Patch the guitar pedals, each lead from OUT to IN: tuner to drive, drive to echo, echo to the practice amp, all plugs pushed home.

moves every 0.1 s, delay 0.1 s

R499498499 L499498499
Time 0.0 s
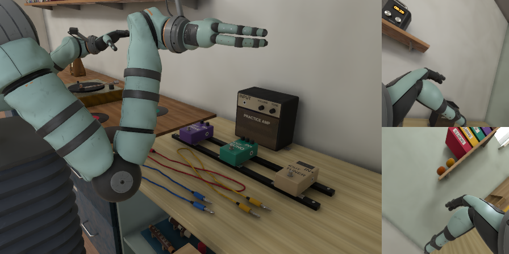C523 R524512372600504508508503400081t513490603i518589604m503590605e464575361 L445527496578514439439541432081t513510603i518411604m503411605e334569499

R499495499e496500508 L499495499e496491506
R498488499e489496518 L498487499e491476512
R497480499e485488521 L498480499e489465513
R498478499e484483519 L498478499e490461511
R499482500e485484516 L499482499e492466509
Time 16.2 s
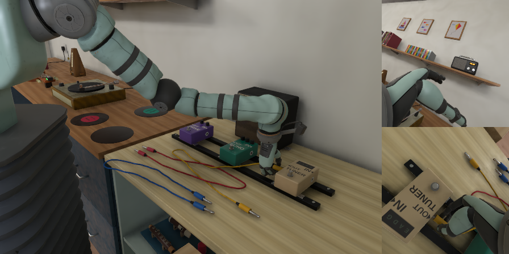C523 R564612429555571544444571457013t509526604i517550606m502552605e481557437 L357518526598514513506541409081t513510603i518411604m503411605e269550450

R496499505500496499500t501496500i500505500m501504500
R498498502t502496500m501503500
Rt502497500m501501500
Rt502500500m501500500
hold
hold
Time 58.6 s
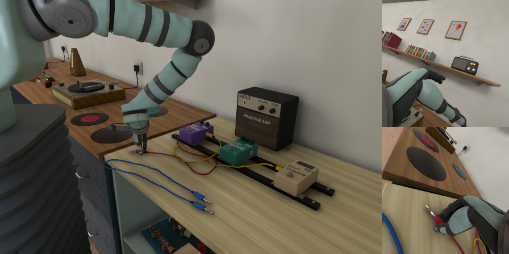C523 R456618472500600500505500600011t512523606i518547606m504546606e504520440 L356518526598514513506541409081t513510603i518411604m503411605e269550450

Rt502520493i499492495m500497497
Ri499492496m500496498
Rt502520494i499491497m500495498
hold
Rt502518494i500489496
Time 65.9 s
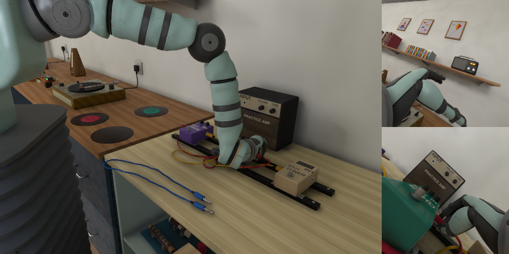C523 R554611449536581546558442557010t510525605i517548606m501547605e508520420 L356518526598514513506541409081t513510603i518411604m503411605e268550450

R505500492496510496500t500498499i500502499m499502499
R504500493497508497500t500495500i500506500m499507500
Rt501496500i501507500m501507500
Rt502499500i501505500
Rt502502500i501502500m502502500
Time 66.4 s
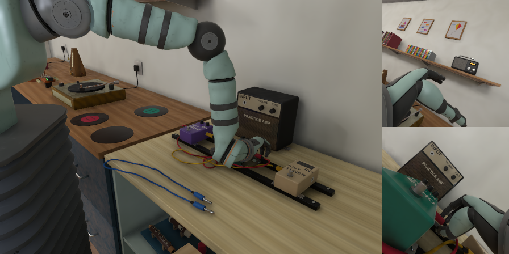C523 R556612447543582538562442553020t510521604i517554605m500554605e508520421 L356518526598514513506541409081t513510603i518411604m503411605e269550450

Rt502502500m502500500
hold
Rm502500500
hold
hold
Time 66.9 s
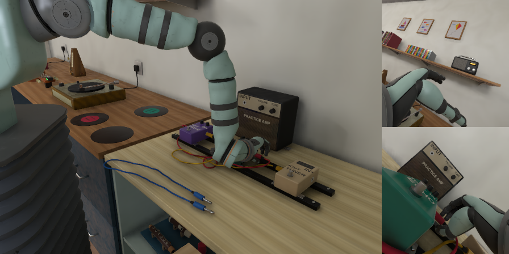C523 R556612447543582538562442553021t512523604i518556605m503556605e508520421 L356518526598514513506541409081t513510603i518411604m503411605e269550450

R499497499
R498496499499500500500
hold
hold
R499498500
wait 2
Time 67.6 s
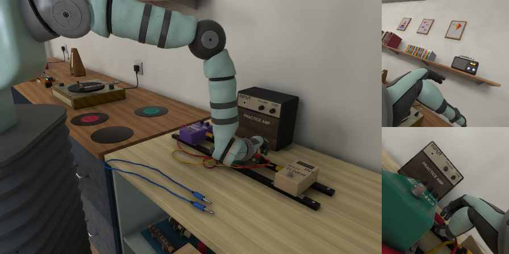C523 R556611447543582537562443554021t513523604i518556605m504556605e508519421 L356518526598514513506541409081t513510603i518411604m503411605e269550450

hold
Rt500504500i500496500m500496500
hold
Rt500504500i500495500m500496500
Rt500504500i500495500m500496500
Rt500499500i500495500m500496500
Ri500495500m500496500
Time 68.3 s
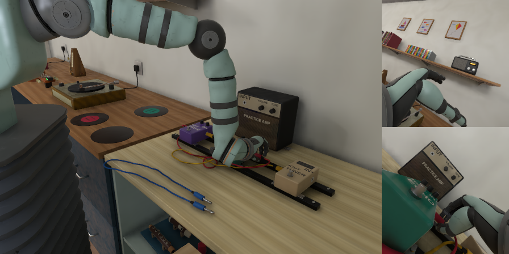C523 R556611447543582537562443554012t513526605i518550605m504550605e508519421 L356518526598514513506541409081t513510603i518411604m503411605e269550450

Ri500500499m500496501
Ri500501499m500496500
Rm500495500
Rt501506499i500496499m500498499
Rt502516495i499489497m500495497
Rt502522492i499486495m500494496
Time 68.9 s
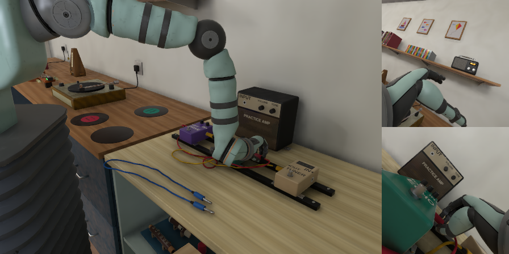C523 R556611447543582537562443554010t513525604i518550605m504546606e508519421 L356518526598514513506541409081t513510603i518411604m503411605e269550450

R498498500t502520493
R496498502i499487495m500493497
R494498504t502521492i499486494m501493496
R492498507t503524490i499484493m501492495
R491498508t504526489i498483492m501490495
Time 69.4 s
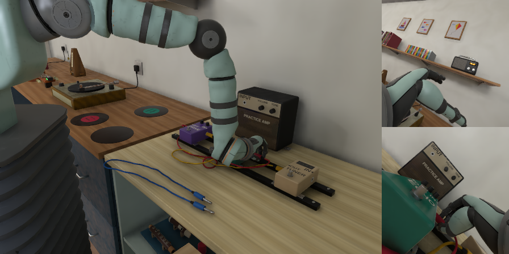C523 R555611447544582537562443554007t512527604i518548605m503546605e509518421 L357518526598514513506541409081t513510603i518411604m503411605e269550450

R490498509t505527488i496482492m500490495
R490499508t504528487
Rt504528487i495484492
Ri499482491
hold
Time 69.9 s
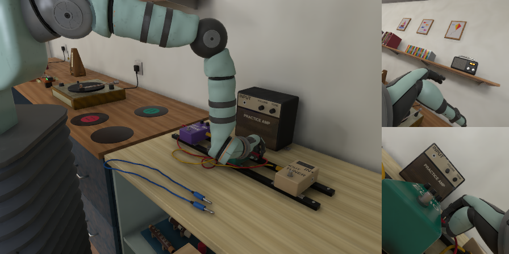C523 R554611449544582537562443553007t510528604i516548605m502546605e509518422 L357517526598514513506541409081t513510603i518411604m503411605e268550450

hold
R497498501t503514495i501490496m501495497
R500498499t499500500i499500500m500499500
R500498499t500499500i499501500m500501500
R500498499t500499500i499502500m500502500
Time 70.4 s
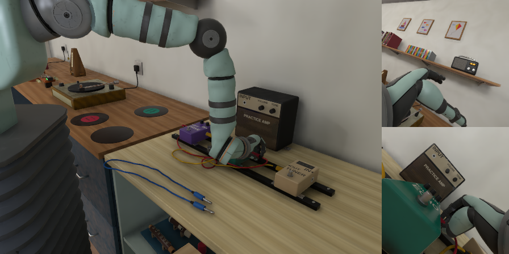C523 R554611449543582537562443554009t509526604i516549605m502546606e508518422 L356518526598514513506541409081t513510603i518411604m503411605e268550450

R502499496t500499500i499502500m500503500
R506499492t500498500i499502500m500503500
R511498487t501495500i500505500m500509500
R513498484t502497500i502504500m501507500
R510498486t502500500
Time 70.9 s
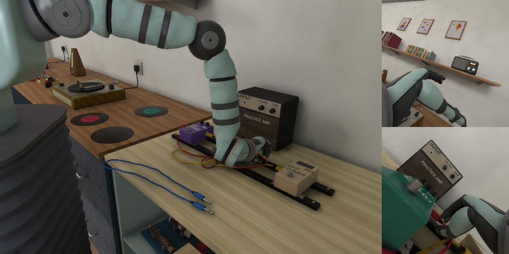C523 R558611445543582537562443554018t510522604i515553605m502553605e508519420 L356518526598514513506541409081t513510603i518411604m503411605e269550450

R507497490t502501500i502502500
Rm501500500
R500498498t500501500
Ri501500500
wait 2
R498492497t499499501i500501500m500501500
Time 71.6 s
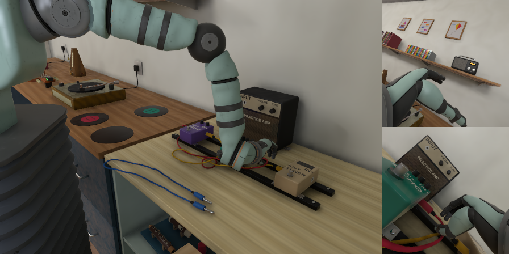C523 R560611442543582537562443554020t514523604i518556605m503556606e508520419 L356518526598514513506541409081t513510603i518411604m503411605e269550450

R495485495500499500500
R491478492497496500500t498498500
R487473488493493500500
R477473482490490501500
R468478478488487503500t500500499
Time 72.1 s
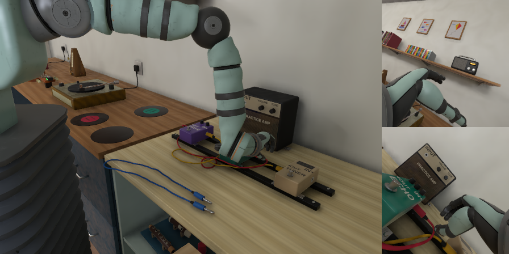C523 R557603439541584535559446560022t512522605i518557605m503556606e510510417 L357518526598514513506541409081t513510603i518411604m503411605e269550450

R463486476488485503500t501500500
R461493474488485503500
R460497474489485504500
R460498474489484505500
R460499474489484505500
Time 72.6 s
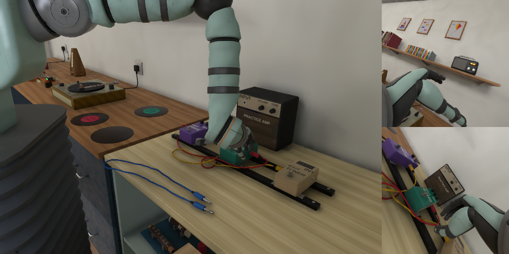C523 R536597426529593524543465584023t513521604i518557605m503556606e510496414 L356518526598514513506541409081t513510603i518411604m503411605e269550450

R459501474490484505500
R460505474490484506500
R462510475490484506500
R468514479491483507500e501511500
R475515484491483507500e501512503
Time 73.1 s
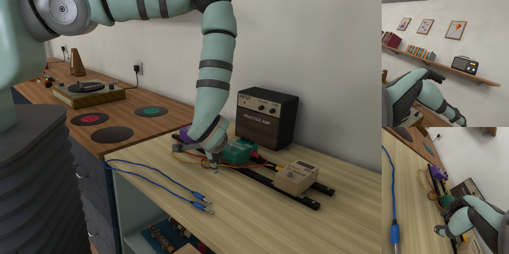C523 R514600412514598512517486597023t513521605i518557605m503556606e510494412 L356518526598514513506541409081t513510603i518411604m503411605e269550450

R482513489492484507500
R488508493493483507500
R493503496495476504500
R498499498498467501500
R499499499499459500500
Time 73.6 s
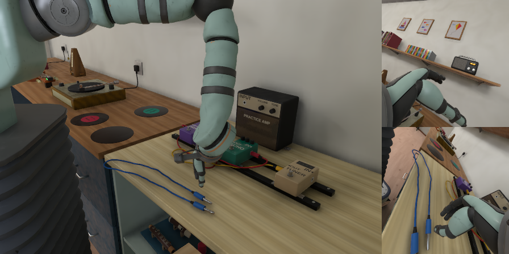C523 R505607407501600501481499598023t513521605i518557605m503556606e510497413 L356518526598514513506541409081t513510603i518411604m503411605e269549450

R499499500499453500500
R500498500500451500500
R500498499500450500500
R499498499499450500500
R499498500499450500500
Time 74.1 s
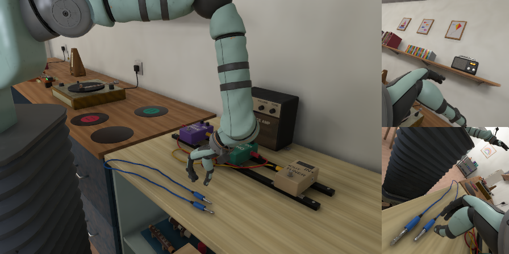C523 R505607407500600501412500547023t513521605i518557605m503556606e510495416 L356518526598514513506541409081t513510603i518411604m503411605e269549450

R499498500500450500500
R499498500500451500500
R498498500499455500500
R498498500499461500500
R498499500500471500500
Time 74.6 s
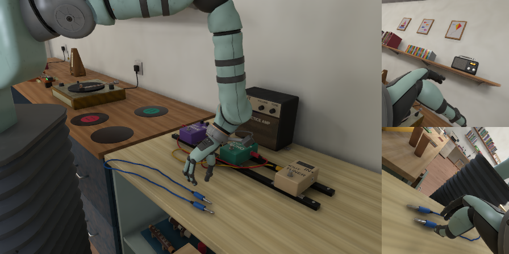C523 R506607407500600501410501457023t513521605i518557605m503556606e510492420 L356518526598514513506541409081t513510603i518411604m503411605e269550450

R498499500500480500500
R499498499500490500500
hold
hold
hold
hold
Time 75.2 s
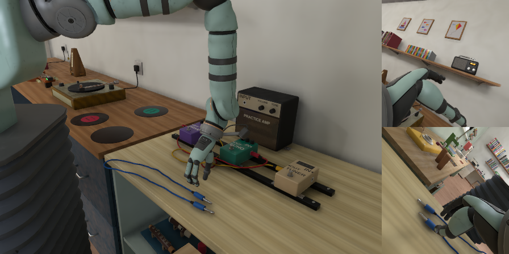C523 R506607407500600501428501431023t513521605i518557605m503556606e509491421 L356518526598514513506541409081t513510603i518411604m503411605e269549450

hold
hold
R498499498
hold
R498498499
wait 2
R499503499e500505506
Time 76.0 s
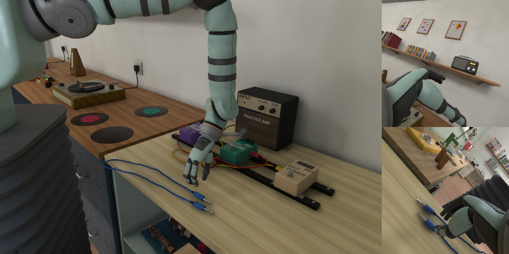C523 R505607407500600501428501431023t513521605i518557605m503556606e509491421 L356518526598514513506541409081t513510603i518411604m503411605e269549450

R498508499499499500500
R497513500
R497518499
R498518499
R498515499
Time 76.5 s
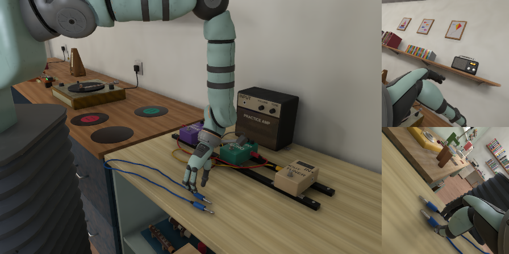C523 R504613407500600500429500430023t513521605i518557605m503556606e510498425 L356518526598514513506541409081t513510603i518411604m503411605e269549450

R499511499
R499507499
hold
Rt500501500
hold
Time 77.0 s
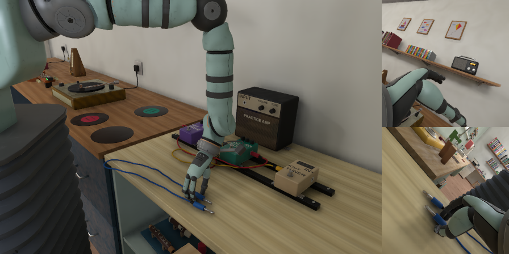C523 R504619407500600500429500430023t513521605i518557605m503556605e510503426 L356518526598514513506541409081t513510603i518411604m503411605e269549450

Rm500501500
Rt500503500i500497500m500497500
Rt500505500i500495500m500495500
hold
Rt500506500i500494500m500495500
R500502499t499507500i500494500m500495500
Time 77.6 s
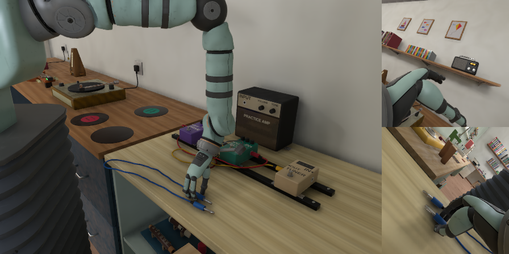C523 R504618407501600500429500430017t513522605i518553605m503552605e510503426 L356518526598514513506541409081t513510603i518411604m503411605e269549450

Ri500494500m500495500
Rt500508499i500494500m500495500
Rt500504499i500497500
Rt500511497i500496498m500498499
Rt501518494i499492496m500497497
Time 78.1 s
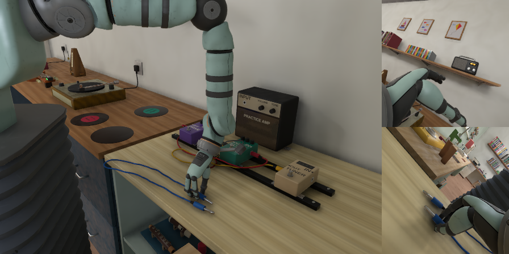C523 R504618407501600500429501430011t513523606i518547606m503546606e510503426 L356518526598514513506541409081t513510603i518411604m503411605e269549450

Rt502523492i499490495m500496497
hold
Rm501495498
Rt502519494
hold
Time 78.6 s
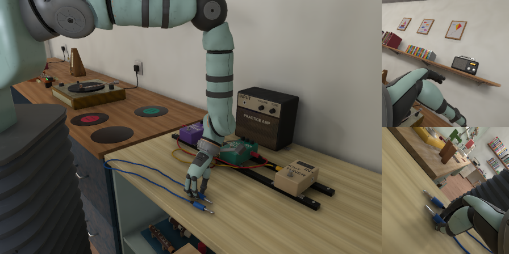C523 R504619407501600500429501430009t513526605i517547605m503547605e510503426 L356518526598514513506541409081t513510603i518411604m503411605e269549450

R499500499
R499493499
R499484499500500500500
R499473500502501497500
R499466504505501495500
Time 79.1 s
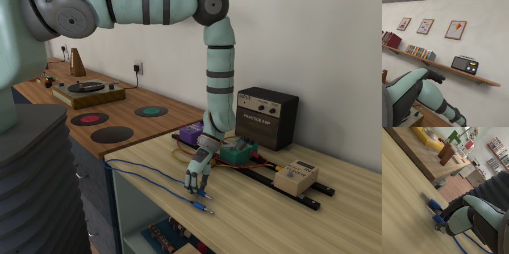C523 R504614407501600501429501430009t513526605i517547605m504547605e510500425 L357518526598514513506541409081t513510603i518411604m503411605e269550450

R500466517507501492500
R503470531509501490500
R505480541510501490500
R506489545510501490500
R507494547510501490500
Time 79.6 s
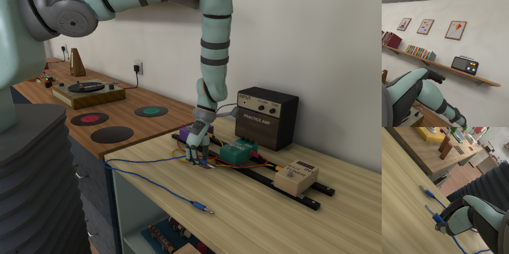C523 R507600423519597516430524433009t513526605i517547605m504547605e508482417 L356518526598514513506541409081t513510603i518411604m503411605e269549450

R507495548510501490500
R506495548510501490500
R506495547510501490500
R506495547510500490500
R506497547511500490500
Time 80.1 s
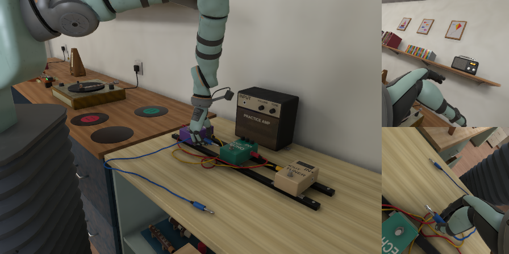C523 R512597450537587532436549441009t513526605i517547605m504547605e508482420 L356518526598514513506541409081t513510603i518411604m503411605e269550450

R509502546511501489500
R510508544510501490500i500489496m500493497
R511518535508501492500e499522526
R511525524506500494500e498523525
R509524514504500496500e498522519
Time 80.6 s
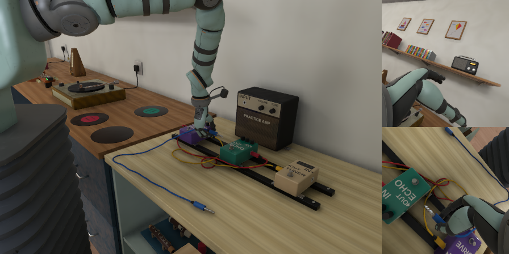C523 R519603474552573545445569452009t513526605i519547606m504548605e508491430 L356518526598514513506541409081t513510603i518411604m503411605e269550450

R507520506e497517516
R505514501e498514509
R503507500e499509505
R501503499
R499499500
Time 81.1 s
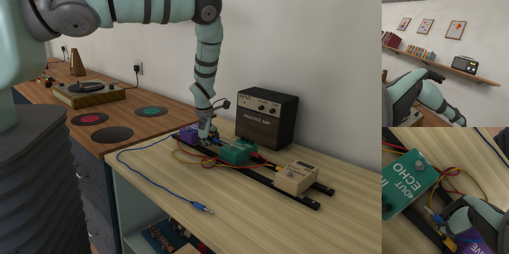C523 R522612478553570547447571454009t513526605i519547606m504547605e507499437 L356518526598514513506541409081t513510603i518411604m503411605e269550450

hold
hold
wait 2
R502498495498500499500
R505498492497501498500
R506498491498501498500
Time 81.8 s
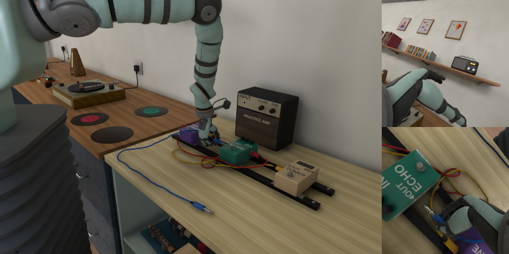C523 R523612476554571545448571452009t513526605i519547606m504547605e507500437 L356518526598514513506541409081t513510603i518411604m503411605e269550450

R506498491498500498500
R506498492
R505498493
R504499494
R504499495
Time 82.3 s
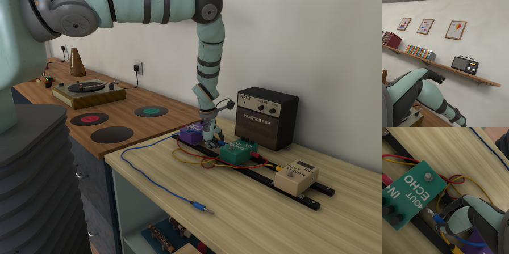C523 R526612472556571543449570451009t513526605i519547606m504547605e507499436 L356518526598514513506541409081t513510603i518411604m503411605e269550450

R502498496
hold
hold
hold
R502498497t503528488i498483492m500491496
R504498494t504537480i497477487m501488493
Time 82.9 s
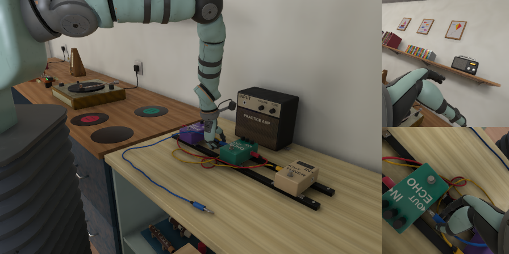C523 R527612471556571543449570451009t513526605i519547606m504547605e508499435 L356518526598514513506541409081t513510603i518411604m503411605e269550450

R505498492t505538480i499476487
R506498491m500487493
R507498490
R507498490500501499500
R506498492t506538479i499475487
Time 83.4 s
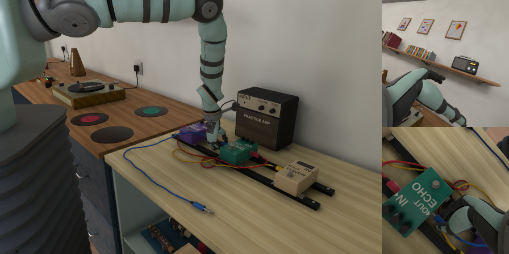C523 R529612469555571544449571451007t511527605i517547605m501547605e508498434 L356518527598514513506541409081t513510603i518411604m503411605e269550450

hold
R505499493
hold
R504499494t507537480
R501498497t506529487i500482491m504491495
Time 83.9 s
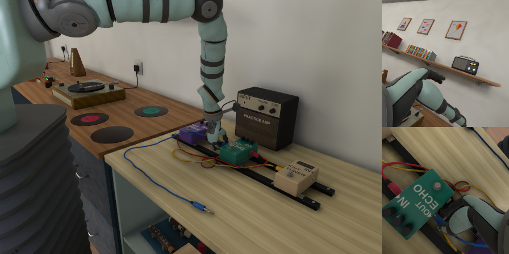C523 R530612468556570544449571451007t510527605i517547606m500547605e508498433 L356518527598514513506541409081t513510603i518411604m503411605e269550450

R498498500t504511496i501496497m503499498
R498498500t502497500i501507500m501507500
R498498500t501495500i501508500m500508500
R496499502502500502500t501495500i501507500m501508500
R494499506504499504500m501503500
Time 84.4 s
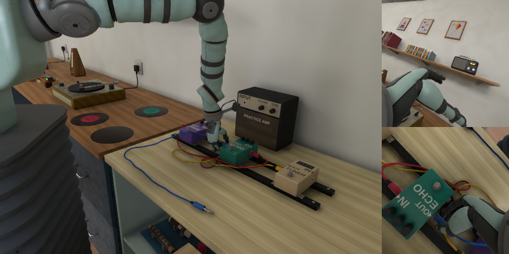C523 R530612469557570543449571451015t512525605i517553605m502553605e508498434 L357518526598514513506541409081t513510603i518411604m503411605e269550450

R496498505t501499500i500501500
hold
Rt500501500i500499500
hold
hold
hold
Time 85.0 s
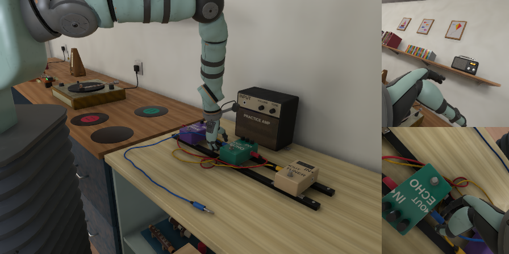C523 R529612471554571546447571453020t513523604i518556605m503556605e508498434 L356518526598514513506541409081t513510603i518411604m503411605e269550450

R499498498501500501500
hold
hold
Rt500503500i500497500m500498500
Rt500505500i500495500m500495500
Ri500495500
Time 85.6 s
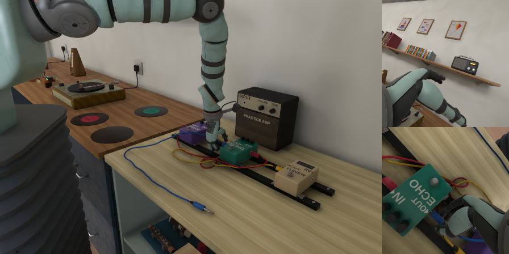C523 R528612470553571547446571454019t513524604i518555605m503556605e508498433 L356518526598514513506541409081t513510603i518411604m503411605e269550450

Rt500505500i500495500m500495500
Rt500499500i500495500m500495500
Ri500499500m500495500
Rm500495500
Rm500495500
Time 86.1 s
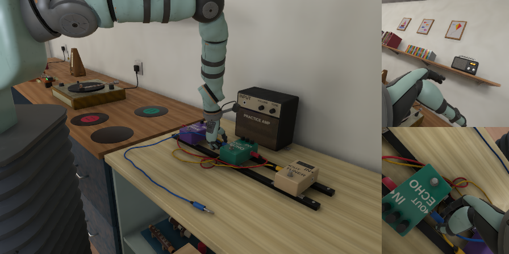C523 R528612470553571547446571454011t513525605i518550606m503548605e508498433 L356518526598514513506541409081t513510603i518411604m503411605e269550450

Rt500507498i499494498m500498499
Rt502520493i499486495m500495497
Rt503531486i499480491m501491494
Rt504533484i499478489m501490494
R500498499
R501498497
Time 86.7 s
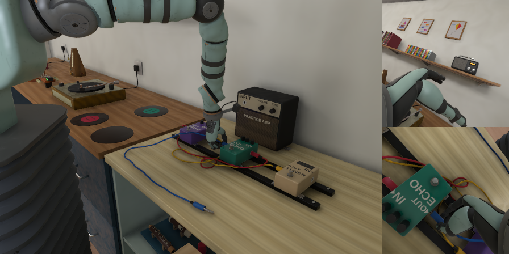C523 R529612470553571547446571454006t513528604i516548605m504545605e508498433 L356518526598514513506541409081t513510603i518411604m503411605e269550450

R504498494m500490494
R506498491t505532483i500478489
R508498489
R510499488
R510499487
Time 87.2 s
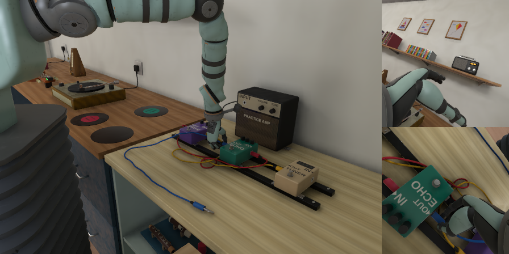C523 R529612470552571547446571454006t511529604i516548605m501546605e508498433 L356518527598514513506541409081t513510603i518411604m503411605e269550450

R508498489
R507499491499501499500
R506499492
hold
Rt507532484i500476488m503488494
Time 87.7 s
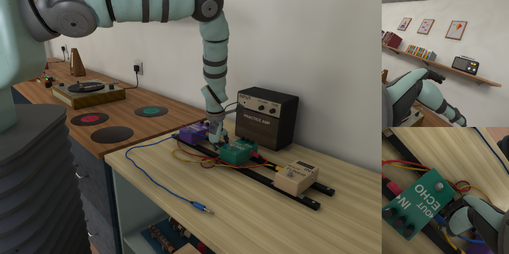C523 R531612468553571547446571454006t510529604i516549605m501547605e508498432 L355518527598514513506541409081t513510603i518411604m503411605e269550450

R507499490
R508499489
Rt507533483m502487494
hold
hold
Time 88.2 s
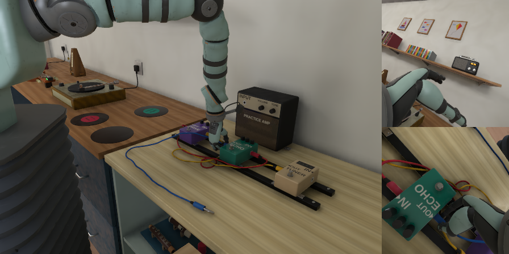C523 R530612468552571547446571454006t509529604i517549606m502547605e508498432 L355518527598514513506541409081t513510603i518411604m503411605e269550450

R503499495t507532484
R499499500t506524490i500483492m502492495
R499499500t503507498i500497498m501502499
R500498499t501495500i499507500m501510500
R498498501t500494500i496509500m500511500
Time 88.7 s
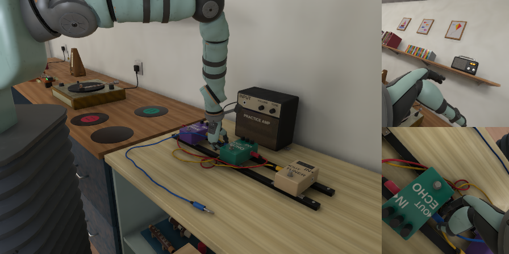C523 R530612469553571547446571454007t513528604i521548605m503546605e508498432 L356518526598514513506541409081t513510603i518411604m503411605e269550450

R494498505t501493500i498508500
R494498505t500496500i499504500
Rt500499500i500501500m500501500
hold
hold
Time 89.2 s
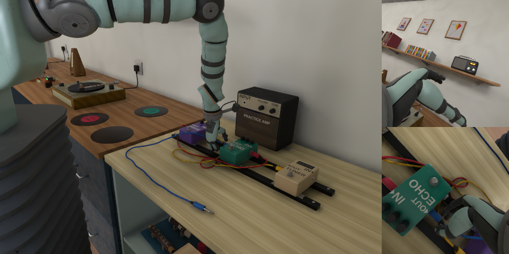C523 R528612471553571546446571454023t513521604i517557605m503557605e508498433 L356518526598514513506541409081t513510603i518411604m503411605e269550450

hold
R497492497
R494485494
R490477489
R487472483
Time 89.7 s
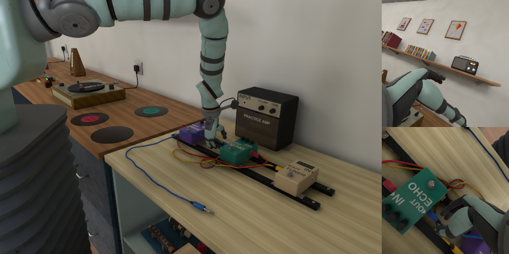C523 R527608469553571546446571454023t513522604i518557605m503557605e508496432 L356518526598514513506541409081t513510603i518411604m503411605e269550450

R484473470497499502500
R483479458494499505500
R485487452491498507500
R488494449489497509500
R488498449489497510500
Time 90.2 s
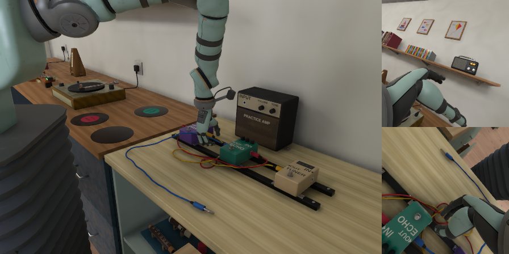C523 R518597449546579540443561446023t513522604i518557605m503557605e508482419 L356518526598514513506541409081t513510603i518411604m503411605e269550450

R488499448489497510500
R488498448489497510500
R488498448489497510500
R488500448489497510500
R489504450489497510500
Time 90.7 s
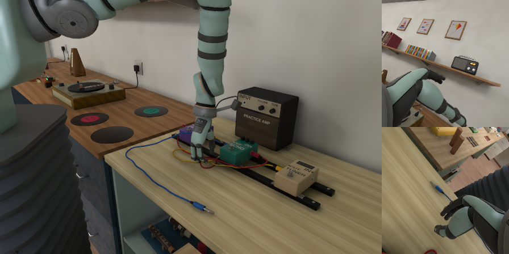C523 R511598420528593525437537432023t513522604i518557605m503557605e506478413 L356518526598514513506541409081t513510603i518411604m503411605e269550450

R491509456489497510500
R492513462490497510500
R494513471490496510500
R496512479490496509500
R497509487492497508500
